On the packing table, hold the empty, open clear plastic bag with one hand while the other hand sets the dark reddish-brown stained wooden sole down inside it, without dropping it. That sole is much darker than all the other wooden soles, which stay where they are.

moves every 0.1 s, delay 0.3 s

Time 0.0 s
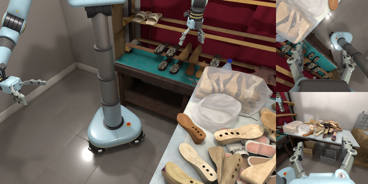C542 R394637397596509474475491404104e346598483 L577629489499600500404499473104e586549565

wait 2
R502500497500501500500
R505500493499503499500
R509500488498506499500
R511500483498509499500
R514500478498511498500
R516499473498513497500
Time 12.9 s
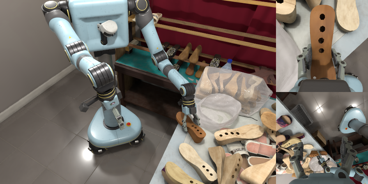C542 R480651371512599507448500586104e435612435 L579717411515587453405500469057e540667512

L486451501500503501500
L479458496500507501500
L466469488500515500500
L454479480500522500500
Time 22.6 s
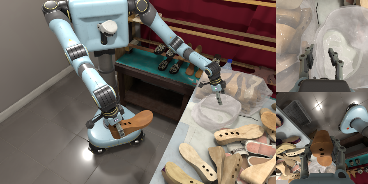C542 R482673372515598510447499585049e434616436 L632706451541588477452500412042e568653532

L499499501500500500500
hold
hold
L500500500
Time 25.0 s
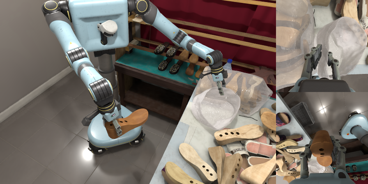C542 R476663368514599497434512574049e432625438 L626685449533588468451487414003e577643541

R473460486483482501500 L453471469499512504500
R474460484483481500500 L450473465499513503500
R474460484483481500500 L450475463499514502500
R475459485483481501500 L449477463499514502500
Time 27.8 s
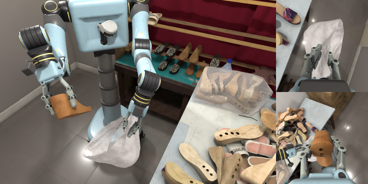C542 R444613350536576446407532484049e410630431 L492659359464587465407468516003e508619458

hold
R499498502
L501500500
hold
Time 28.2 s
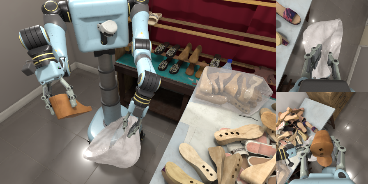C542 R444613350536576446407532484049e410630431 L492659359464586465407467516003e508620458

hold
L500499501
R502500500500499499500
R510507496499497496500 L499499502500501501500
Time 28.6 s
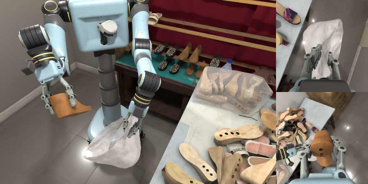C542 R444613350536576446407532484049e410630431 L493659359464586465407467516003e508619458

R520516491498494493500 L498498502
R530525487497492490500
R535529486497491489500
R532532491497493490500
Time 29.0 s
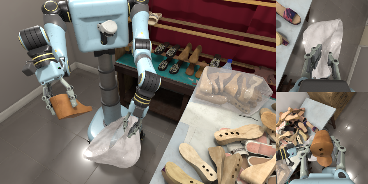C542 R447615349539574446408535481049e410631432 L492659359463586465407467516003e508620458

R525531498497496492500
R518532505498500494500
R514532509498502496500 L500499501
R511532511499502497500
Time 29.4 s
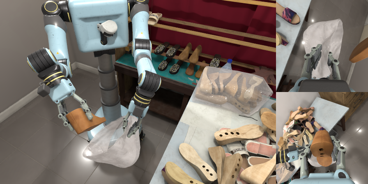C542 R460627344554566448416546470049e411638436 L492659359463586466407466516003e508620458

R509529513500501497500 L500498501
R507527514502501498500
R506527514504501500500 L500497501
R508526511507500502500 L500496501
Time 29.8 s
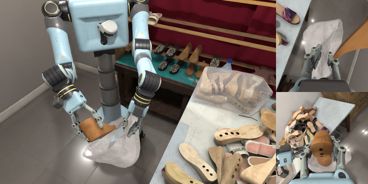C542 R465641347557562446418550471049e413648444 L492659359463586466407466516003e508620458

R510526507509500503500 L500495500
R511526502512499505500 L500495500
R512526499514498507500 L500495500
R512523497515498508500 L500495500
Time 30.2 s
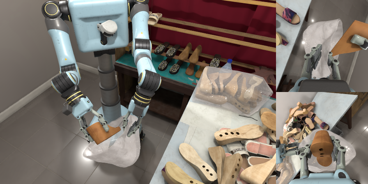C542 R468652352556566450418551475049e416651448 L492658360463586466407466516003e508619458

R512521497514498508500 L500495501
R510519496512497507500 L500495501
R509517495510497505500 L499495501
R506517496506498502500 L499496501
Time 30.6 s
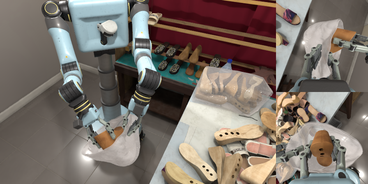C542 R473663351550579465414547483049e420641441 L492656359463586466407466516003e508619458

R504518498502498499500 L500496501
R502519499498498496500 L500497501
R502517498496498495500
R500512499 L500497501
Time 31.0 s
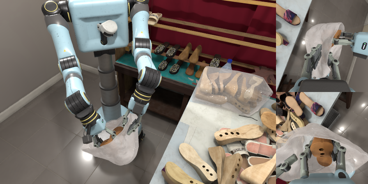C542 R477671349547585477412545485049e421631436 L492654359463586466407466516003e508618458

hold
hold
hold
R499501500499499500500 L500498500
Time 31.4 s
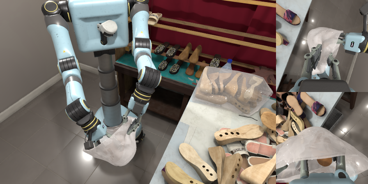C542 R478676348552582476415549482049e420634436 L492654360463586466407467516003e508618458

hold
hold
R499500501
hold
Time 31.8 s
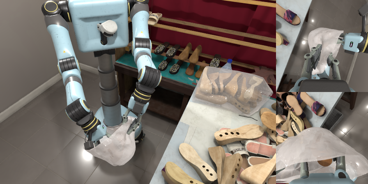C542 R478677348552582476415549481049e420634436 L492654359463586466407467516003e508618457

hold
hold
hold
hold
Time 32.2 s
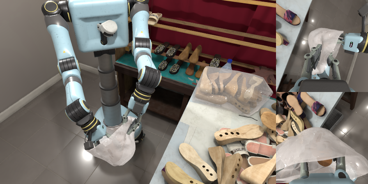C542 R478677348552582476415549481049e420634437 L492654359463586466407467516003e508618457

hold
hold
R500500501499500501510
R500500501499500501508
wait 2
R499499500500500500512
hold
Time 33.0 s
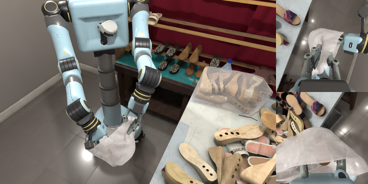C542 R478677349551582475414548481056e420635437 L492654359463586466407467516003e508618457

R500499500
hold
hold
hold
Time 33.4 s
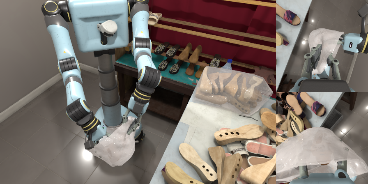C542 R478677349552582475414548481067e420634437 L492654359463586466407467516003e508618457

R499499501
R495493502
R490485503
R487478504
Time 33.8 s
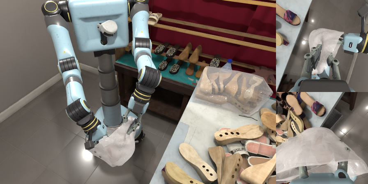C542 R478677349552582475414548481066e420634437 L492654359463586466407467516003e508618457

R486475505500500499500
R485475507
R484474508
R481471511
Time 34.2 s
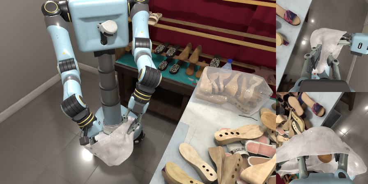C542 R473669350552582475414548481068e418638438 L492654359463586466407466516003e508618457

R477467514
R474464517
R473464519
R477469517
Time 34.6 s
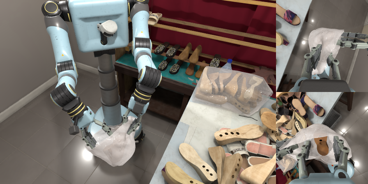C542 R465658354552582475415548481069e414641439 L492654359463586466407466516003e508618457

R483476513
R491486508
R496493503
hold
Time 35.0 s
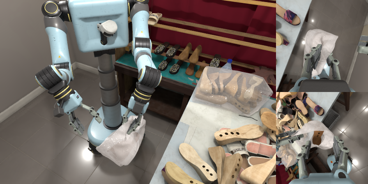C542 R456646360552582474415548481069e408643438 L492654359463586466407466516003e508618457

R500499501
hold
hold
hold
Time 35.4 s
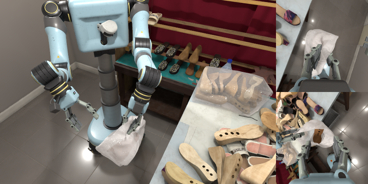C542 R455644361552582475415548481069e408642438 L492654359463586466407466516003e508618457

hold
hold
hold
hold
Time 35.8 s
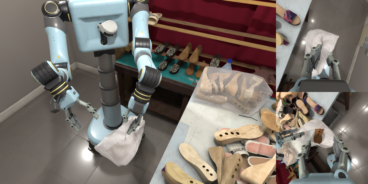C542 R455644361552582475415549481069e408642438 L492654359463586466407466516003e508618457

hold
hold
hold
hold
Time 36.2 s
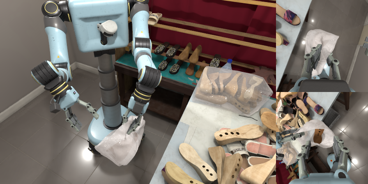C542 R455644361552582475415549481069e408642438 L492654359463586466407466516003e508618457

hold
L505497505500498500500
L512495509500495500500
L520493515501491500500
L525492521501488500500
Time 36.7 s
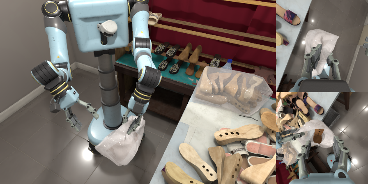C542 R455644361552582475415549481069e408642438 L492654359463586466407466516003e508619458

L531492530501485499500
L535493538502483499500
L538494542502481500500
L541496542501480500500
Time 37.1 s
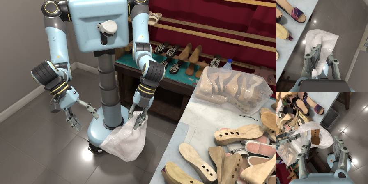C542 R455644361552582475415549481069e408642438 L501651366468586461406467503003e509632463

L544498540501480500500
L546499539501480500500
L549499537500480499500
L551500536500480499500
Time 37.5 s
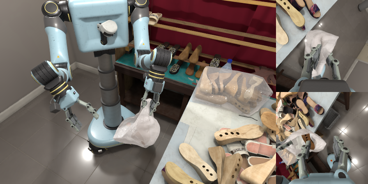C542 R455644361552582475415549481069e408642438 L517649383480587455408467478003e513646473

L552501535500481499500
L552502533501481499500
L552503532502482499500
L553503530502482500500
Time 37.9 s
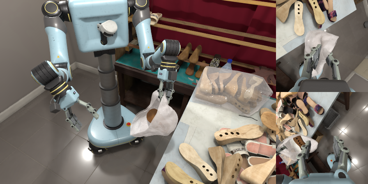C542 R455644361552582475415549481069e408642438 L536649397494587451417468454003e526654483

L554504529502483500500
L555504528503483500500
L555505526503483499500
L555505523503483499500
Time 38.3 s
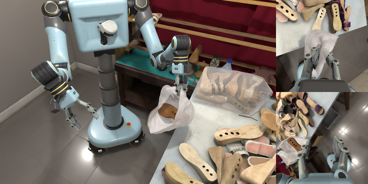C542 R455644361552582475415549481069e408642438 L558651410506588453432469434003e543656494

L556507521503484499500
L557507520503484499500
L557508521502484499500
L556508521501485499500
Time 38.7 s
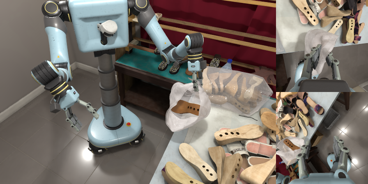C542 R455644361552582475415549481069e408642438 L580653419517590459449473418003e558651504

L550510519501486498500
L543513516501488498500
L532517511501492498500
L523521507501495498500
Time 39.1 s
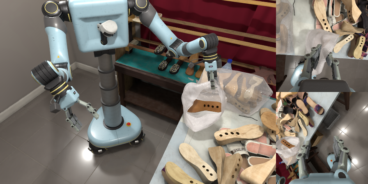C542 R455644361552582475415549481069e408642438 L604657427525591467467476409003e568646512

L515526504502497497500
L511530502502498497500
L507534499502499498500
L505536498502500498500
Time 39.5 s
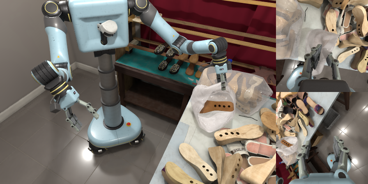C542 R455644361552582475415549481069e408642438 L617665431531591472477478405003e569645514

L505537499503500497500
L507536502504500496500
L509533508505501495500
L511530513506501495500
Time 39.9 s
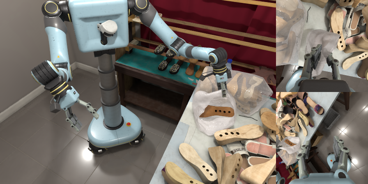C542 R455644361552582475415548481069e408642438 L620679431534591475478482404003e566649513

L511527516506501494500
L510525515506500494500
L509522513506500494500
L507518510505500496500
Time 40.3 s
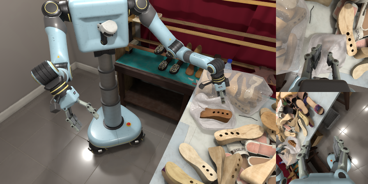C542 R455644361552582475415549481069e408642438 L625692435539590482477490403003e563652514

L504510506503500497500
hold
hold
L499500500
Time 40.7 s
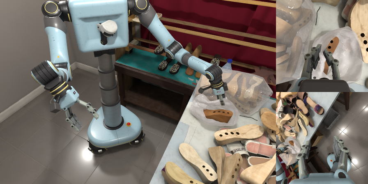C542 R455644361552582475415549481069e408642438 L629701440545588488477499403003e562654514

hold
hold
hold
hold
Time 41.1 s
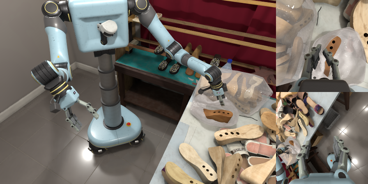C542 R455644361552582475415549481069e408642438 L629701440546588489477500403003e561654514

hold
L500500500500500500539
hold
hold
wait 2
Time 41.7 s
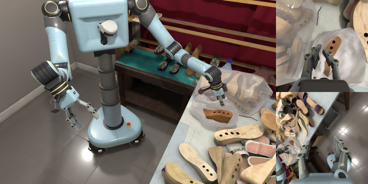C542 R455644361552582475415549481069e408642438 L629701440546588489477500403012e561654514

hold
hold
hold
hold
